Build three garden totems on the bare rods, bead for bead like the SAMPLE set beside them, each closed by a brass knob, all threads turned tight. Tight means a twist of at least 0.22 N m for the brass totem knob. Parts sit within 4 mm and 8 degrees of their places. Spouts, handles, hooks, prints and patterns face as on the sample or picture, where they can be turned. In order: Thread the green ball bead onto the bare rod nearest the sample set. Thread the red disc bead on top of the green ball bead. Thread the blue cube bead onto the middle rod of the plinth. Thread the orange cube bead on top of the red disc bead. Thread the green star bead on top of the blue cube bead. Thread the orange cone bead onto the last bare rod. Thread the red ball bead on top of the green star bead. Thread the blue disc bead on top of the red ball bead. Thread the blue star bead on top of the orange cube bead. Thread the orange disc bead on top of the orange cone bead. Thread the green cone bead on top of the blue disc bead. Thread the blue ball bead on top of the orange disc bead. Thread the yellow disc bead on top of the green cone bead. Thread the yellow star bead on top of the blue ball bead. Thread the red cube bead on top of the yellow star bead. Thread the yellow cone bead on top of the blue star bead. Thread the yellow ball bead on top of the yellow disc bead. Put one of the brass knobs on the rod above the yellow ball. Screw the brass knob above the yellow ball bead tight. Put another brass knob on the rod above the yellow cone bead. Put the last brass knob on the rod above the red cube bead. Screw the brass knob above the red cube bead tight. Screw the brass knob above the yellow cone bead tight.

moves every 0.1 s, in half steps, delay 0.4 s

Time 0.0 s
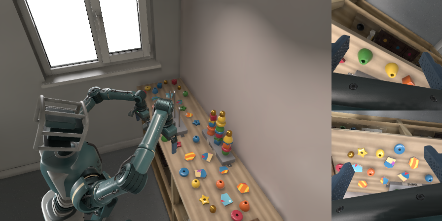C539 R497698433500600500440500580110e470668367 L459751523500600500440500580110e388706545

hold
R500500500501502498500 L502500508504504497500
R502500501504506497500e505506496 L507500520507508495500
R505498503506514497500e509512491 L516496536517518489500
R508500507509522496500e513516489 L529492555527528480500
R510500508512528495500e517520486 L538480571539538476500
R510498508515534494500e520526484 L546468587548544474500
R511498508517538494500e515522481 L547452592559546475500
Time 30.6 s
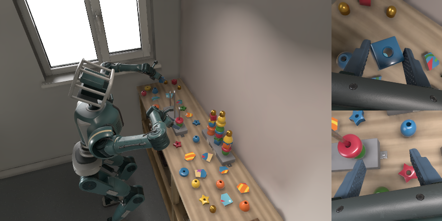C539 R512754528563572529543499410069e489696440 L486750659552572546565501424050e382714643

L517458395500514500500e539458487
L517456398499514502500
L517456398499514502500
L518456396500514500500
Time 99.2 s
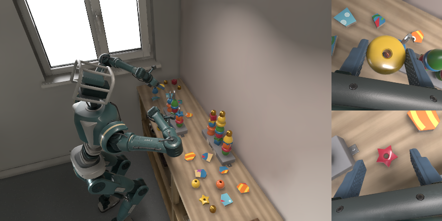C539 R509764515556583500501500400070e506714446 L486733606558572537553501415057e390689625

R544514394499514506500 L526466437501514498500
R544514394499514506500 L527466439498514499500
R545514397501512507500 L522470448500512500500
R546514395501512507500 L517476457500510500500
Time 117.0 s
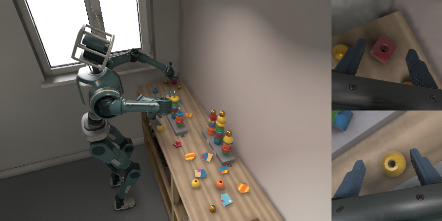C539 R486776560555584498497499400070e494699504 L510777709520572566595502469065e432701669

R500508500 L502506508
R502520501 L504516514
R502536501 L505534516
R502548501 L506548515
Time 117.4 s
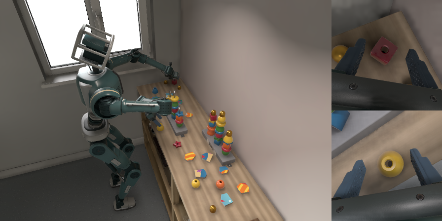C539 R486777559555583498497499400070e494700504 L510777709520572567595502469065e432702669

R500548500 L502550508
R500538500e498518508 L501540503
R498524499 L500528500
R497516501500498500460 L500520500500500500460
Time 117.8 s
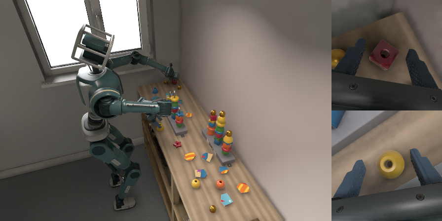C539 R486782559555583497497499400070e494703505 L510782712520572566595502469065e434705667

R500512500500500500460 L500510500500500500460
R500508500500500500460 L500506500500500500460
R500502500500500500460 L500504500500500500460
R500500500500500500460 L500504500500500500490
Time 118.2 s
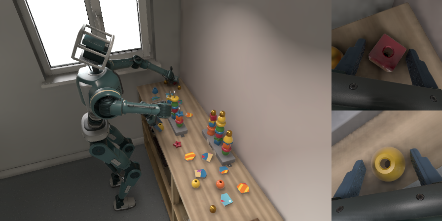C539 R486789559555583498497499400070e493707507 L511790713520572566595502469063e436712663

R500500500500500500490 L500504500500500500490
R502498501500500500490 L500502500500500500490
R502494501500500500490 L500492500
R502484501 L499476497
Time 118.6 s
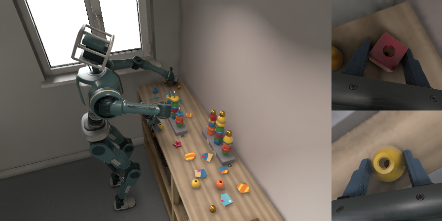C539 R486790559555583498497499400051e493708507 L511790713520572567595502469048e436713662

R501468498 L497448489500502500500
R501452498 L493430476500504500500
R506438497500496500500 L484430450500508500500
R516430495500492500500e506442473 L475442425500512500500e465434535
R524426493500490500500 L472452409500516500500e467442530
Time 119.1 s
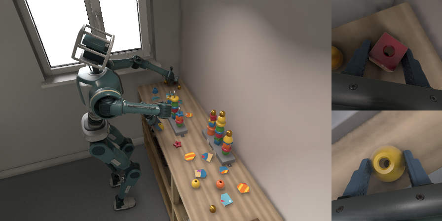C539 R486789559555583498497499400051e493708507 L511789713520572567595502469048e435711664

R529426493500488500500e500460479 L471458404500516500500e472454521
R533428491500486500500e494444444 L470464401500516500500e478466515
R536428488500484500500e490438440 L470466401500516500500e484470509
R536426488500484500500e485440439 L472464402500516500500
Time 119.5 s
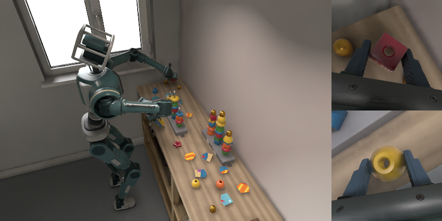C539 R488777559555583499500499400051e494699502 L508775703524572565593502463048e429698672

R535430490500484500500e482452438 L472464402500516500500
R537430491500484500500e478456440 L473464400499516502500
R535430490500486500500e477462442 L474464399499516502500
R536430488500486500500e474466447 L479462397500516500500
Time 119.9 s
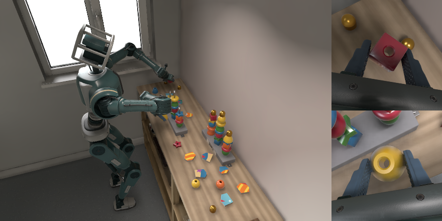C539 R494762557555584504509499400051e493687492 L501767683532572562588501453048e424690676

R535432490501486498500e474472447 L482462399500518500500
R533440491501488498500e477478460 L487462399500518500500
R525450491500490500500 L489462400500516500500
R516466495500494500500 L494460399500516500500
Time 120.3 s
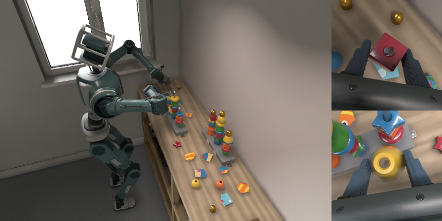C539 R501747554553584510521499402051e488678479 L495759663539572557582501443048e424685675

R511480497500496500500 L496460400500516500500
L499458399500516500500e540472451
R503496499 L499458399500516500500
L500458400500516500500
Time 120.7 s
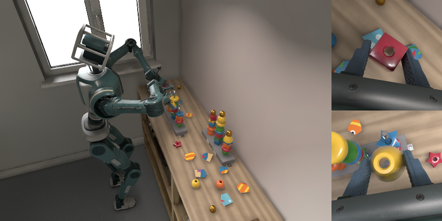C539 R507736552553584515528499404051e483673471 L492752644546572553575501434048e429680670

L499460402500516500500
L501462407500516500500
L501466416500514500500
L500474438500510500500e519482458
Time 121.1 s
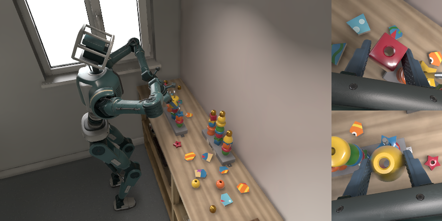C539 R509732552552584516531499405051e482672469 L492744623551572547567501426048e437675660

L499484461500508500500
L499492481
hold
hold
